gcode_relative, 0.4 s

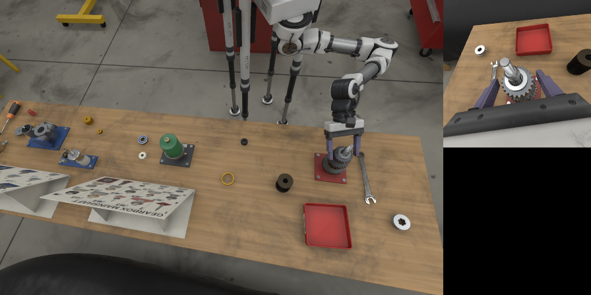R 761 -37 945, 72 -16 -67, -22 -98 -1, 78. Base. Camera 943 -468 1715, -43 5 -90, 32 94 -10

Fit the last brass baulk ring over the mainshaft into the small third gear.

G91 G1 X-35.2 Y2.9 Z18.6
